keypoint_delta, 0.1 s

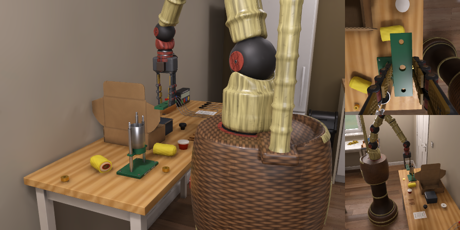R -30 296 1323, 0 100 2, 91 0 -42, 39. Base. Camera 1432, 0 26 96, 100 1 0

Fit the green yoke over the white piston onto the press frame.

R466486454507499494490499502 B500500500
